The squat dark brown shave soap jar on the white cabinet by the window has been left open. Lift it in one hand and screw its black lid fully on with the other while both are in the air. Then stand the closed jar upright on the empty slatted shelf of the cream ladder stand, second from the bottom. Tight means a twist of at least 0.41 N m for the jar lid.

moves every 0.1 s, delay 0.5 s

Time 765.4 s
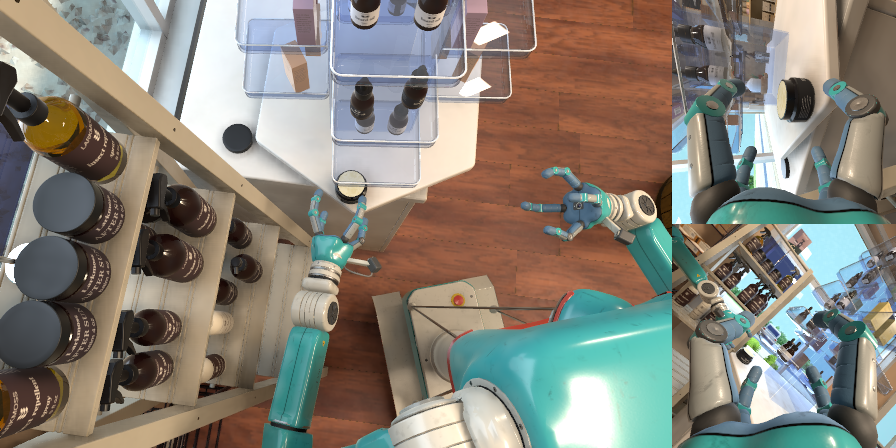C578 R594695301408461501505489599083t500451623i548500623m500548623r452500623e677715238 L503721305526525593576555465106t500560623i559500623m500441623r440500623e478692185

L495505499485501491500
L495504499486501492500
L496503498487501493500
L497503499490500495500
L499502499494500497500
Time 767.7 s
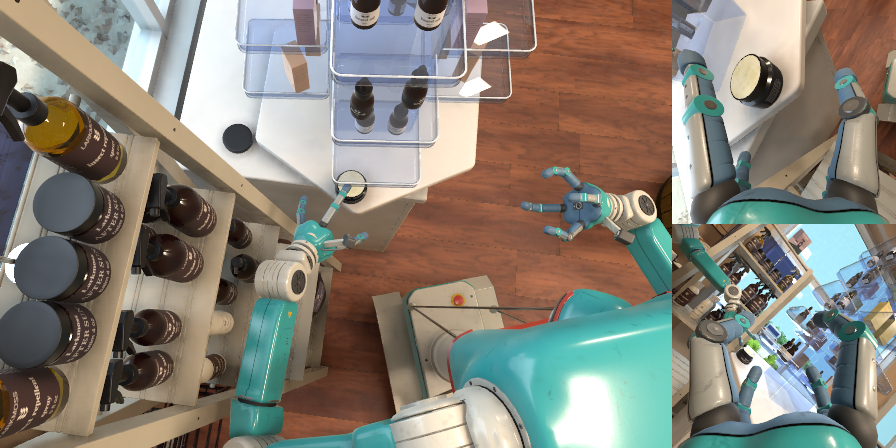C578 R594695301408461501505489599083t500451623i548500623m500548623r452500623e677715238 L499728303542563565584500445126t500573623i592500612m500427623r407500611e468686196

L512499523t500491499m500510499
L514499522500501500500t500494499m500510499
L514499519t500494500m500511500
L511499514t500495500m500505500
L507498510t500494500m500505500
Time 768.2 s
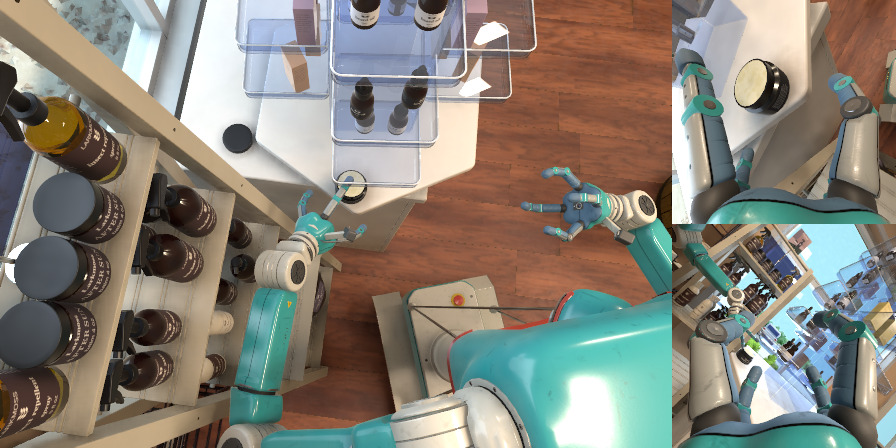C578 R594695301408461501505489599083t500451623i548500623m500548623r452500623e677715238 L500728307545563564582500442114t500564624i593500611m500437624r404500609e468687200

L504498504t500499500m500502500
L502499501t500494501i502500498m500517499r502500502
Lt500501500i503500497m500502500r499500500
Lt500497500m500499500
hold
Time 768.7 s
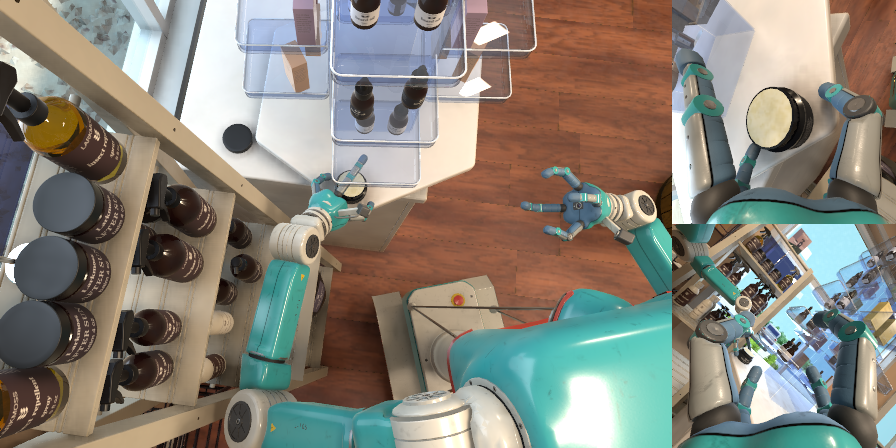C578 R594695301408461501505490599083t500451623i548500623m500548623r452500623e677715238 L507728318546563563581500441092t500554623i593500612m500449623r404500609e470691212

hold
Lt500497500m500505500
Lt500497500m500505500
Lt500496500
Lt500497500m500505500
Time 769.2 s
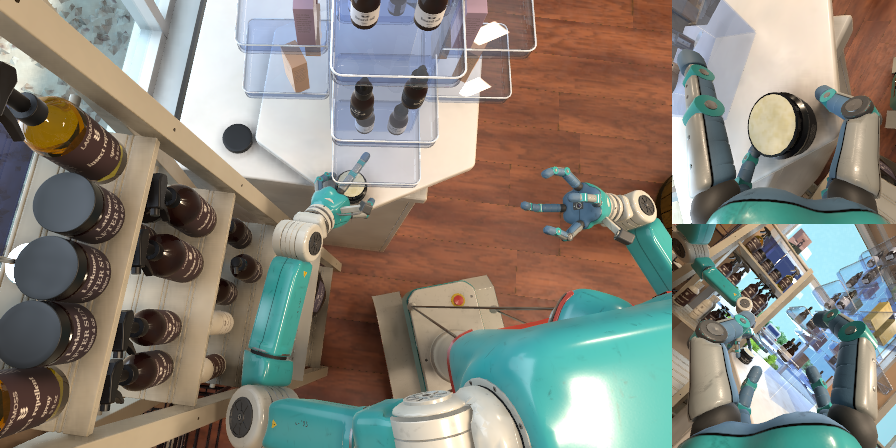C578 R594695301408461501505489599083t500451623i548500623m500548623r452500623e677715238 L508728318546563563581500441083t500550623i592500612m500454623r404500609e470692213

Lt500496500m500505500
Lt500495500m500505500
Lt500495500m500505500
Lt500495500m500505500
Lt500495500m500501500
Lt500495500m500499500
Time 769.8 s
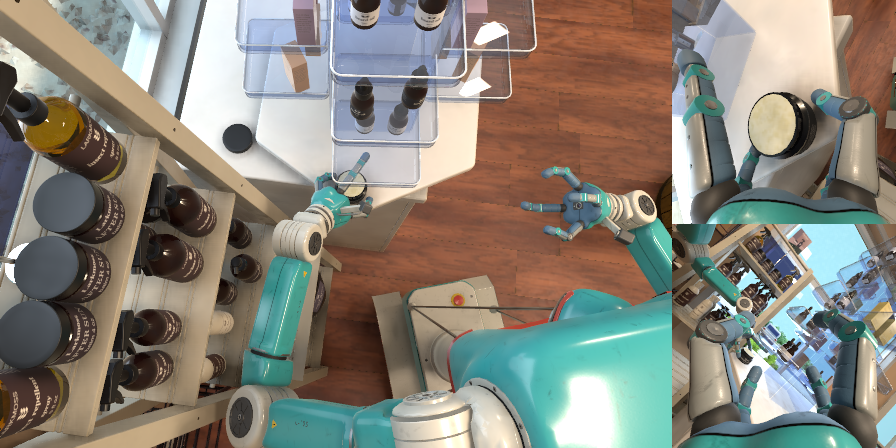C578 R594695301408461501505489599083t500451623i548500623m500548623r452500623e677715238 L508728318546563563581500441075t500546623i592500612m500457623r405500610e470692213

Lt500493498m500511497r499500499
Lt500480493i501500499m500532488r501500501
Lt500469486i499500501m500547475r504500503
Lt500466484i497500503m500548472r506500505
L500498500t500465484i496500503r506500505
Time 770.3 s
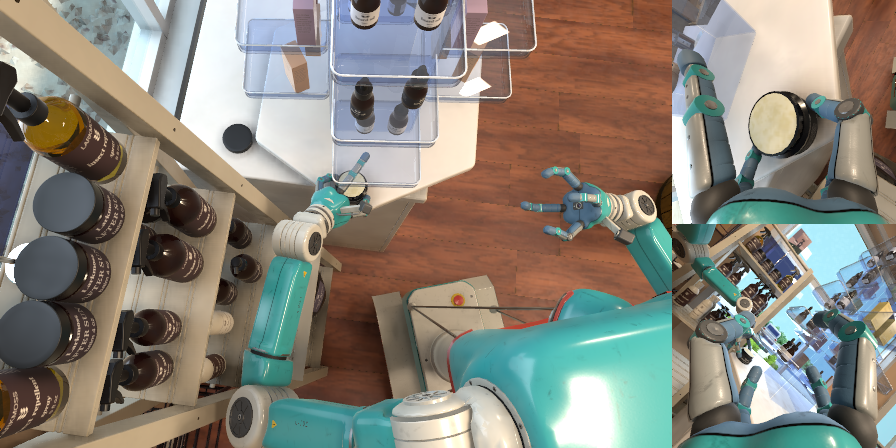C578 R594695301408461501505489599083t500451623i548500623m500548623r452500623e677715238 L508728318546563563581500441064t500539623i592500612m500462623r405500610e470692213

Li496500503m500547472r505500504
Li496500503r505500503
Lr504500503
hold
L500498499r504500502
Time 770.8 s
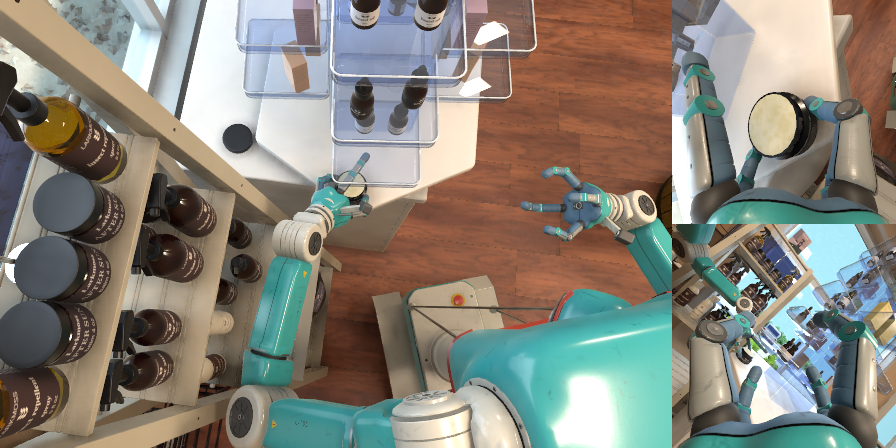C578 R594695301408461501505489599083t500451623i548500623m500548623r452500623e677715238 L508728318546563563581500441059t500537623i590500614m500464623r409500613e470692213

R500501500500499501500 L498496497r501500501
R499504500499499503500 L496494494
R498507499499499505500 L494494488500499500500r502500501
R498508499499499506500 L493495480500497500500r501500500
R498510499499498507500 L489496469500495500500e501494466
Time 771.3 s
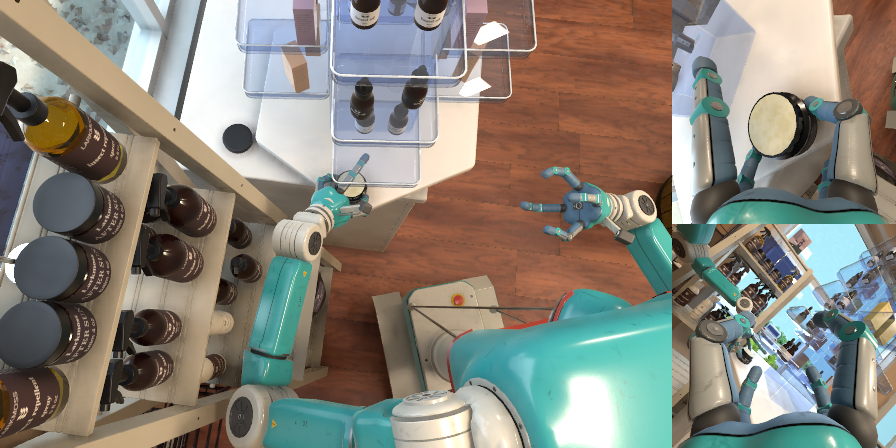C578 R594695301408461501505490599083t500451623i548500623m500548623r452500623e677715238 L508728319546563563581500441059t500536623i585500617m500464623r414500617e470692213

R498511499499498508500 L487497460500494500500r502500501
R498512499498498509500 L493496456501494498500r504500502
R497513500498498509500 L504493458501495495500
R497514500498498509500 L522491469502499492500
R497515500498498509500 L539490483504503490500r503500501
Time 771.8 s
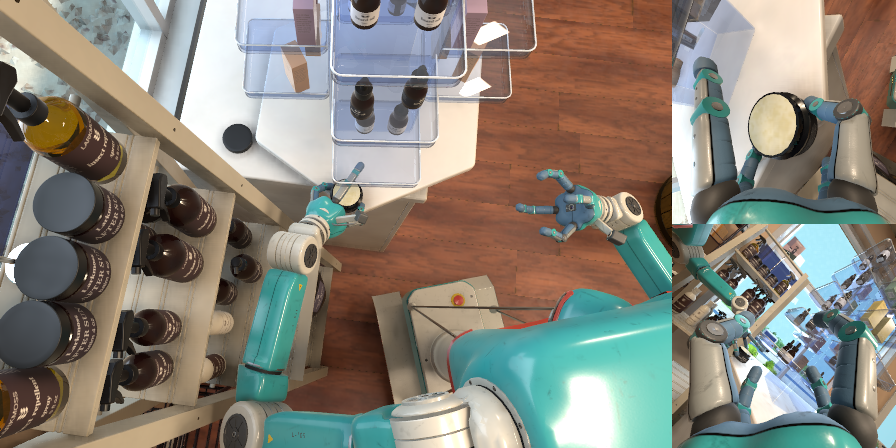C578 R593699301412453500504492600083t500451623i548500623m500548623r452500623e673716238 L504726312544563564583500444059t500536623i585500618m500464623r418500619e469690208

R497514500498498509500 L549489493505506488500
R497514500498498509500 L552488496504507487500
R497514500498498509500 L553487499503506487500r502500501
R497512500498498508500 L553486502503506487500e520523509
R498510500498499507500 L552485505502506488500
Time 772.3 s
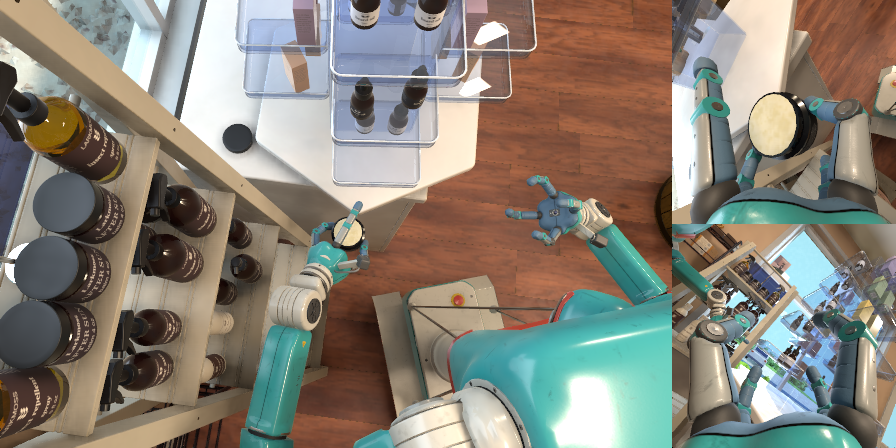C578 R592706301421439498501496600083t500451623i548500623m500548623r452500623e665716240 L508723292545557569586494449059t500536623i585500618m500464623r421500621e472684185

R498508500499499506500 L551484507501505488500
R499507500499499505500 L550484510500504488500
R499505499499499504500 L550484511500504488500
R499503499 L550484511500504489500
R499501500500500501500 L548484511500504490500
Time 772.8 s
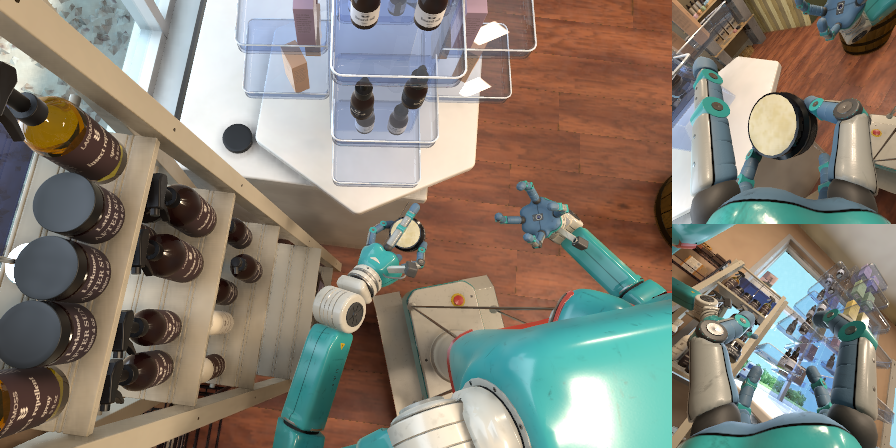C578 R590714301432426498498499600083t500451623i548500623m500548623r452500623e657715248 L537717291564539566576478439059t500536623i585500618m500464623r425500622e481694186

R500500500 L540486510499503491500e530517519
L530489507499502493500
L520492504500501495500
L511495502
L505497501500501499500
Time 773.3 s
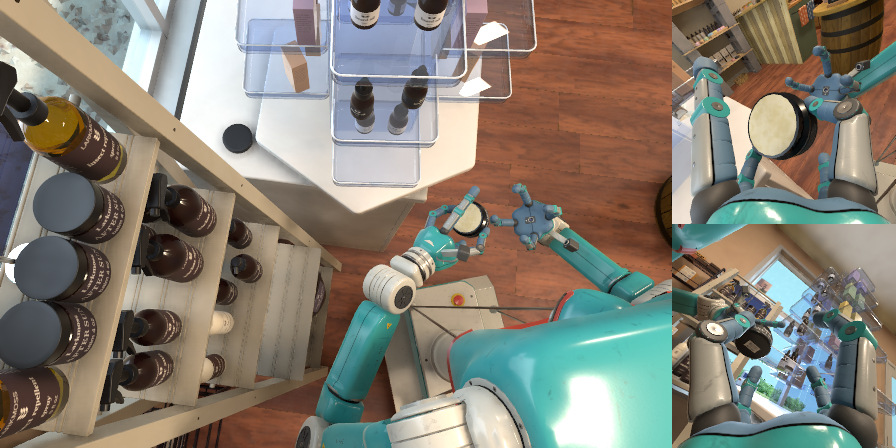C578 R590717300438421499497501600083t500451623i548500623m500548623r452500623e652713253 L565708297576524560564462433059t500536623i585500618m500464623r425500622e495707197

hold
hold
hold
R493494500500499500500i499500500m500499500r501500500
R486489500t500504500i493500500m500493500r507500500
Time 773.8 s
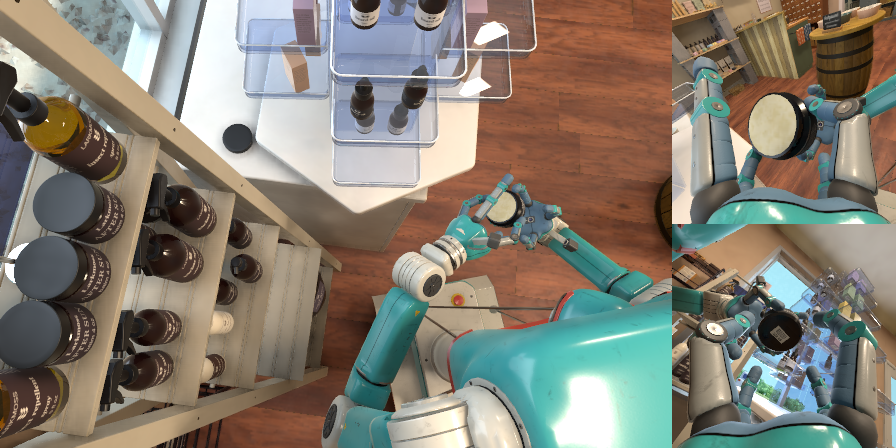C578 R590717300439421499497501600083t500451623i548500623m500548623r452500623e652713254 L578704300580517558559456432059t500536623i585500618m500464623r425500622e506712204

R484486500t500502500i499500500m500499500r501500500
R486486500t500505500i492500500m500492500r508500500
R488486500t500499500i502500500m500502500r498500500
R489486499t500499500e500500498
R491488499
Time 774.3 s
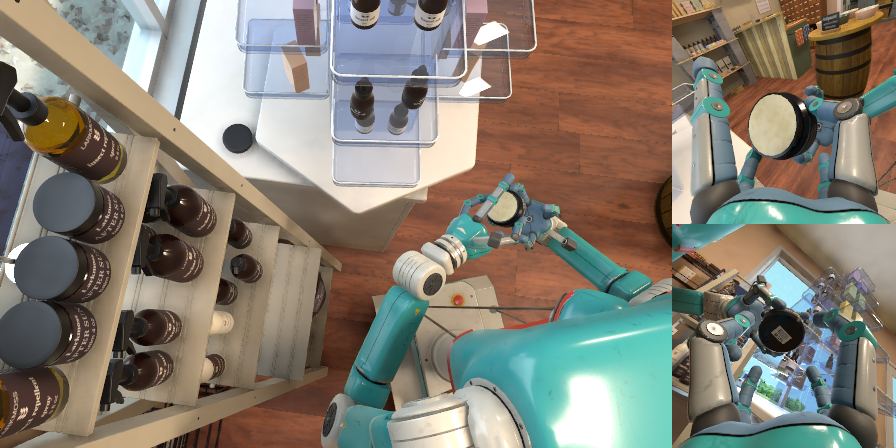C578 R588716301439421498496501600083t500451623i548500623m500548623r452500623e651713254 L578704300580517557558456432059t500536623i585500618m500464623r425500622e506712205

R494490500
R496494499
hold
hold
Rt500504500i496500500m500496500r504500500
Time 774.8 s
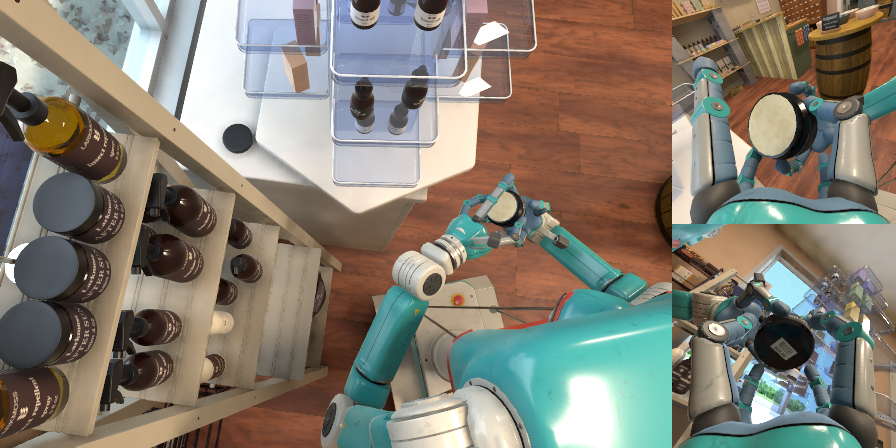C578 R580709301438421498496501600078t500454623i545500623m500545623r455500623e649713252 L578704300580517557558456432059t500536623i585500618m500464623r425500622e506712205

Rt500505500i495500500m500495500r505500500
hold
Rt500505500i495500500m500495500r505500500
Rt500505500i495500500m500495500r505500500
Rt500505500i495500500m500495500r505500500
Rt500505500i495500500m500495500r505500500
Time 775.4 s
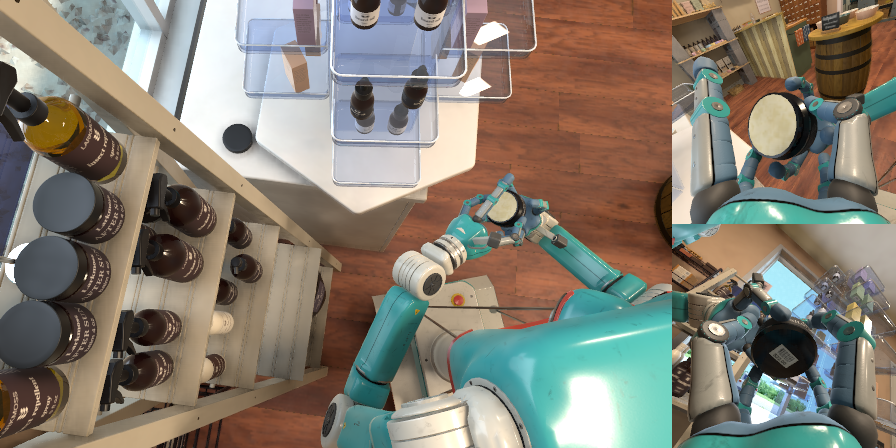C578 R579707301438421498496501600077t500455623i545500623m500545623r455500623e648713251 L578704300580517557558456432059t500536623i585500618m500464623r425500622e506712205

Rt500500499i499500500m500499500r505500500
Rt500507498i491500498m500491498r509500498
Rt500521493i471500490m500471490r528500490
Rt500533486i456500477m500456477r543500477
Rt500536483i453500472m500453472r546500472
Ri453500473m500454473r546500473
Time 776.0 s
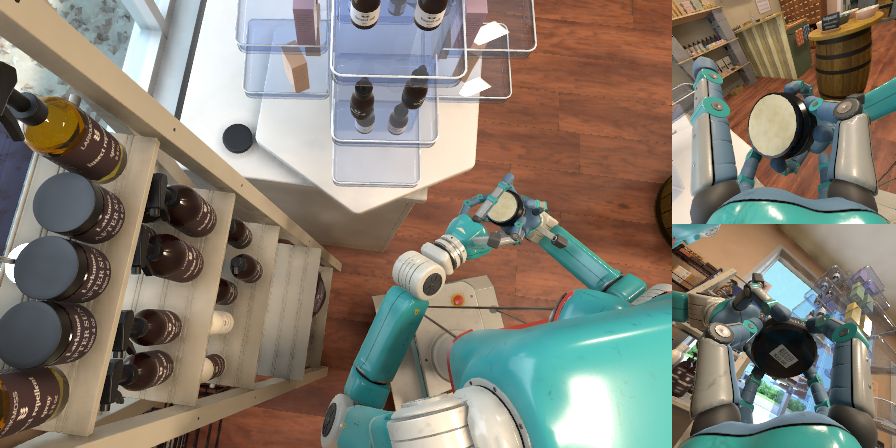C578 R579708301438421498496501600064t500461624i539500623m500539623r462500623e648713251 L578704300580517557558456432059t500536623i585500618m500464623r425500622e506712205

Rr545500474
hold
Rt500534484
hold
Lt500471488m500543477
Lt500476492i498500501m500537486
Lt500494502i494500503m500514500r501500500
Lt500519505i491500505m500488505r502500501
Lt500532501i490500504m500469501
Lt500533498m500469499
Lt500520496m500476496
Lt500509497m500486496
Lt500504499
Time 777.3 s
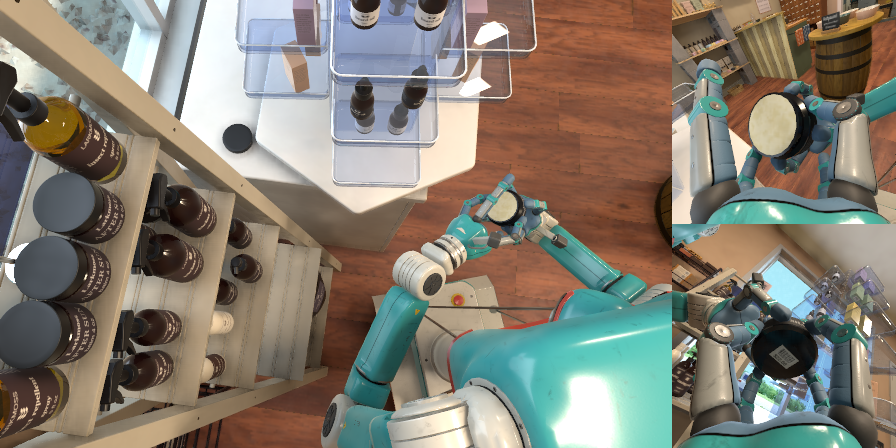C578 R579707301438421499496501600059t500464622i537500622m500537622r464500622e648713251 L578704300580517557558456432061t500537624i581500620m500463624r426500622e506712205

Lt500503499
Lt500499500i498500500m500501500r502500500
L495495498t500494500i495500500m500505500r505500500
R500498500 L487489495i495500500r505500500
L477484491500499500500t500495500i495500500m500505500r505500500
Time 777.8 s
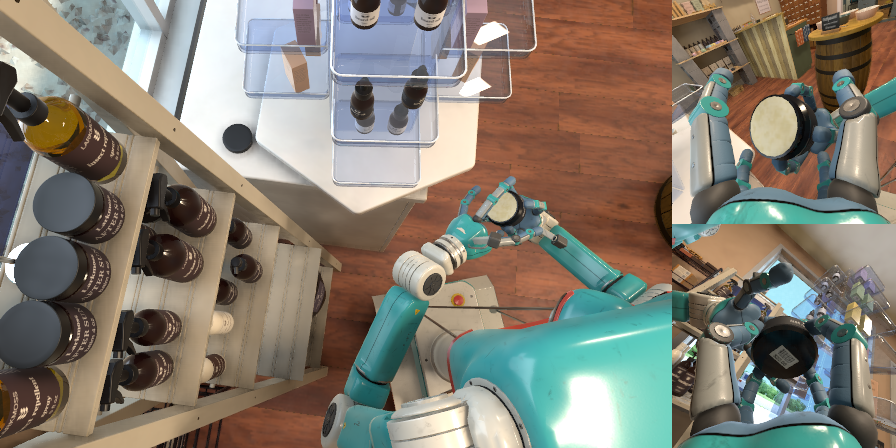C578 R579708301438421498496501600059t500464622i537500622m500537622r464500622e648713251 L578704300580517557558456432126t500571623i572500623m500430624r427500623e506712205

L468482489499497500500i499500500m500501500r501500500
L458486489497494500500t500491502i486500503m500514503r514500503
L452494490494490500500t500499500i499500500m500501500r502500500e483486471
L448499491492487499500t500494502i487500502m500513502r513500502e488485467
L448503492491486499500t500504499i505500498m500495498r496500498e491484468
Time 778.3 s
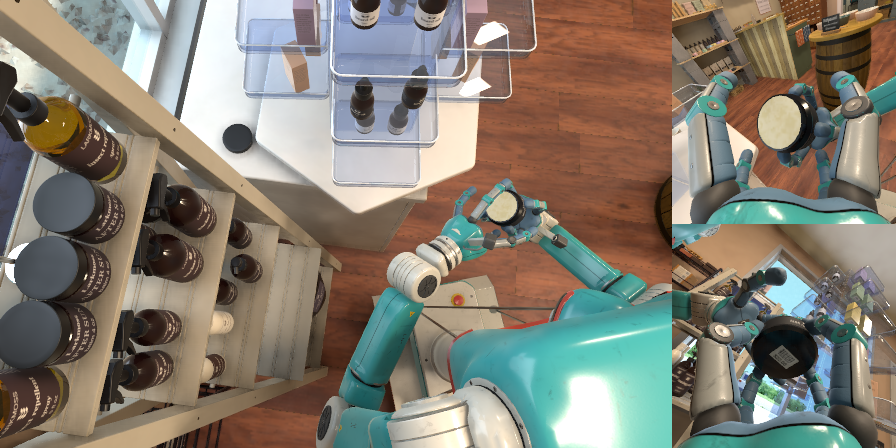C578 R579708301438421498496501600059t500464622i537500622m500537622r464500622e648713251 L574701298580517557558456432122t500568623i567500623m500433623r432500623e504711204

L448505493491486500500t500502499
L448505493491485500500r493500498
L448505494491485500500
L448506495490485501500
R506501498 L448507496490485501500
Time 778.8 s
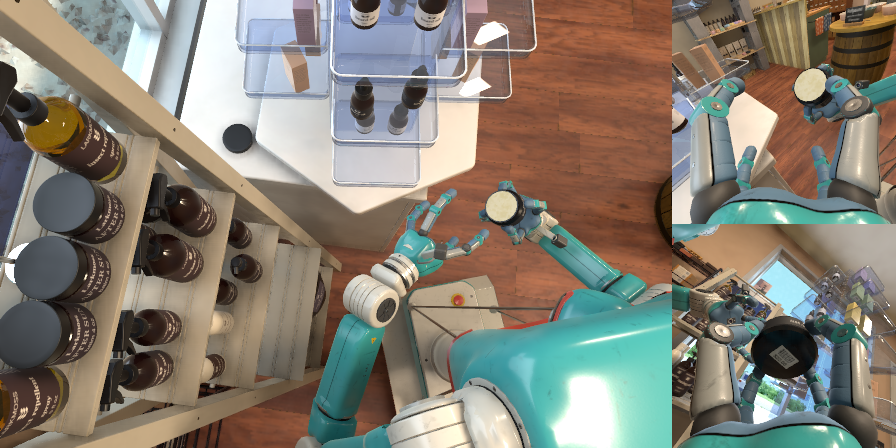C578 R579708301438421498496501600059t500464622i537500622m500537622r464500622e648713251 L548697293570523568568449448107t500562625i558500625m500442625r441500625e493704191

R515505496501500500500 L448507496489484500500
R523508495 L449506497489484500500
R527510494 L450507499489485500500
R527510494500499500500 L455507503489485499500
R526510494501499500500 L460507507489485498500e495505513
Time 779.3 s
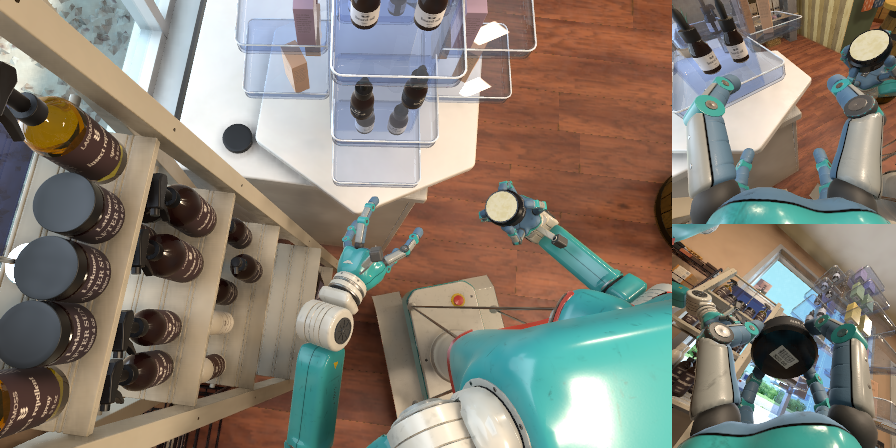C578 R579708301438421498496501600059t500464622i537500622m500537622r464500622e648713251 L519702291549537579579443478116t500565623i565500623m500435623r436500623e489695178

R522508496 L467507512490485498500
R516505497 L475507517490484497500
R509502498 L483507523491484495500
L490507528492484494500
L497507531493484494500
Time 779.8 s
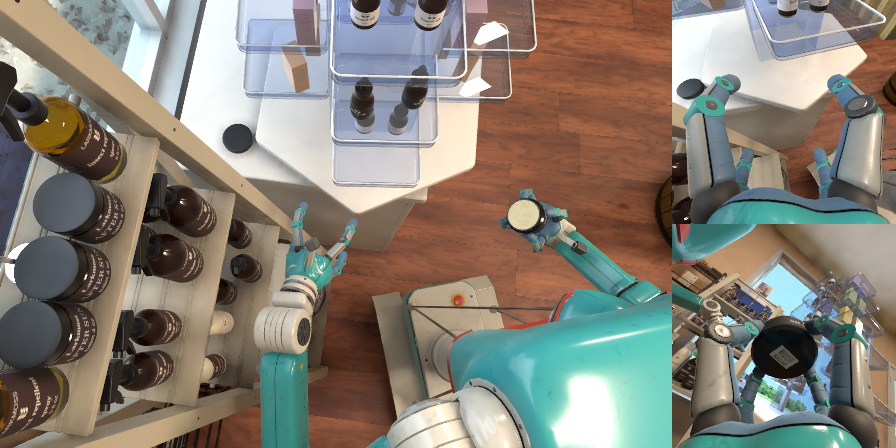C578 R592713298438421497495500600059t500464622i537500622m500537622r464500622e655715248 L492706291526554580579441514116t500565623i565500623m500435623r435500623e484691176

L501506534493484494500
L502506534494484493500
L501505533495484493500
L499504531495483493500
L496503528496483493500e514508540
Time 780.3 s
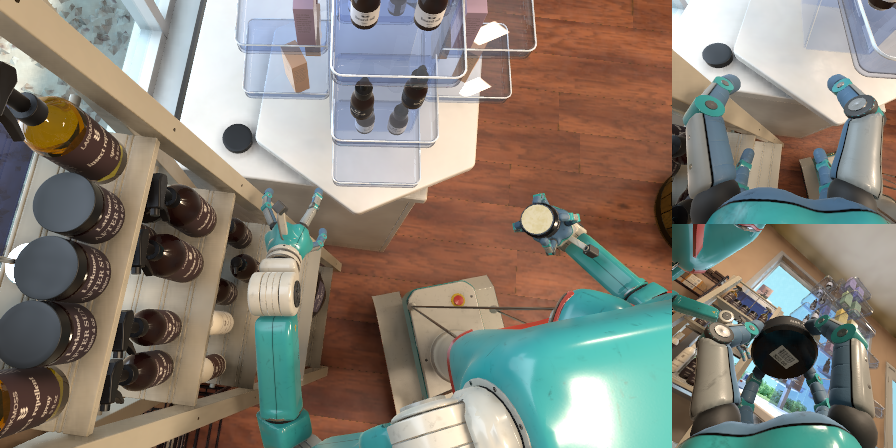C578 R599716297438421497495499600059t500464622i537500622m500537622r464500622e659715247 L481711303508566575565440546116t500565623i565500623m500435623r435500623e482698192

L493502525497482494500
R500498499 L490501521498482495500
L487499517499482496500
L485498515501482497500e502497519
L482496512502482498500e485490511
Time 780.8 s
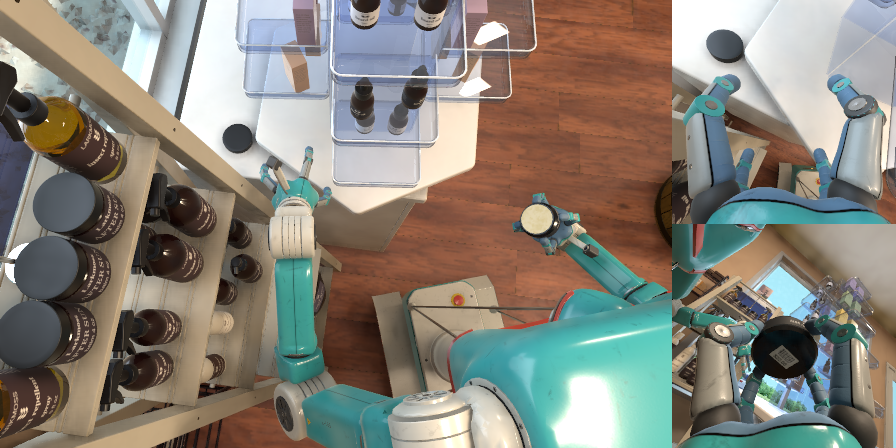C578 R598716297438421497495499600059t500464622i537500622m500537622r464500622e659715247 L480715321495573568538439569116t500565623i565500623m500435623r435500623e487705216

L479495508502482498500e469481505
L477494506502481498500e462474503
L477494505503481498500e464472504
L474496508503482500500e466469508
L471498511502482501500e469465514
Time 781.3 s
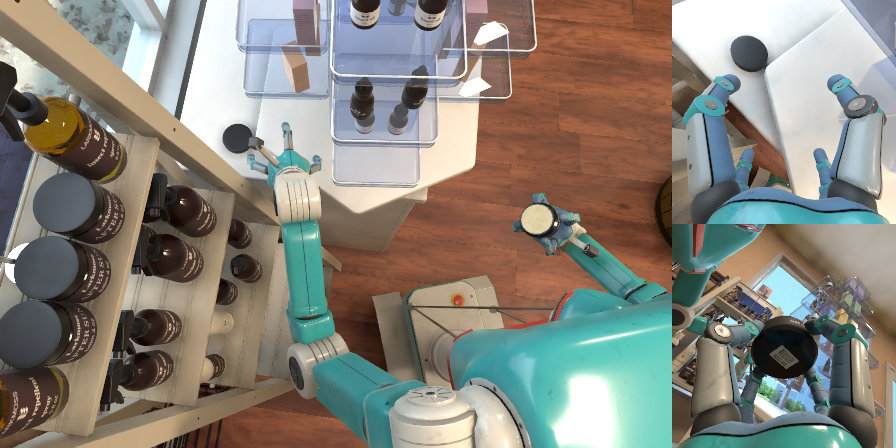C578 R598716296438421497495499600059t500464622i537500622m500537622r464500622e659715247 L473715332479575562507438578116t500565623i565500623m500435623r435500623e492706232

L468501516500485505500e474461522
L467506521497489509500e482461530
L468511524495493512500e491465536
L471514525493498514500e500471539
L476513522492502514500e506478535
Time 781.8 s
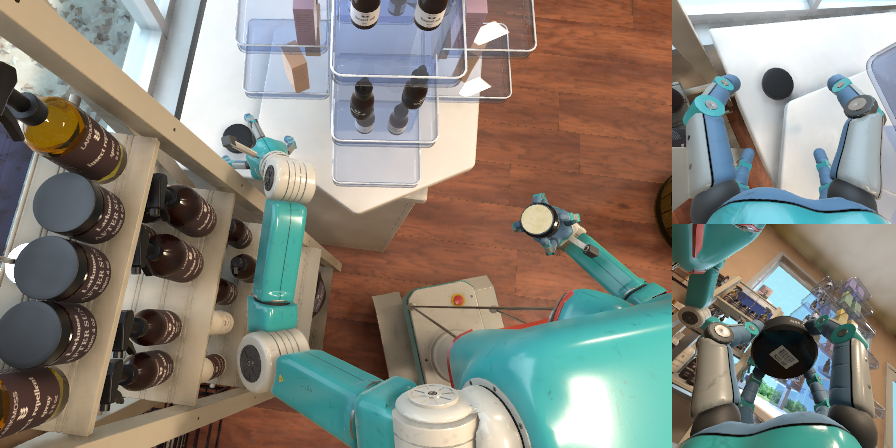C578 R598716296438421497495499600059t500464622i537500622m500537622r464500622e659715247 L459713336459573555480434573116t500565623i565500623m500435623r435500623e474692235

L481511519492504513500e510485531
L487509513494503509500e510490523
L492506509496502506500e509495516
Rm501454473 L496503505498502503500e505496510
Rm501454473 L498501502499501502500
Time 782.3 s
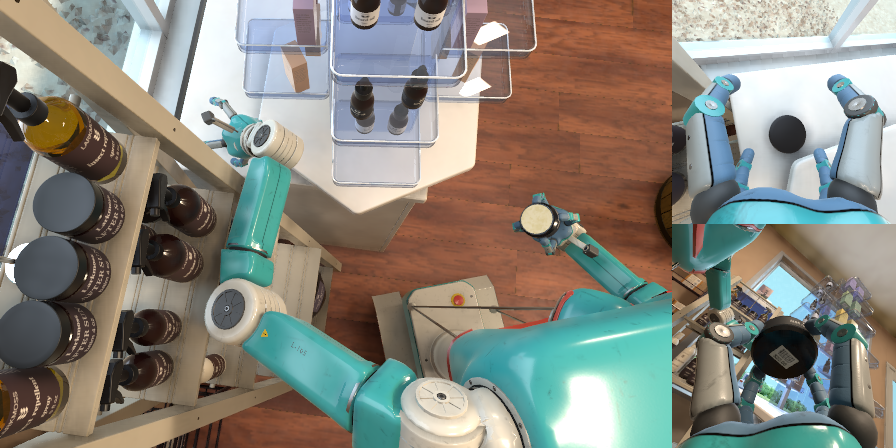C578 R598716297438421497495499600059t500464622i537500622m500537622r464500622e659715247 L442719348438566542483436575116t500565623i565500623m500435623r435500623e466673252

Rm501454473 L498499500
Rm501454473
Rm501454473
Rm501454473r545500473
Rm501454473
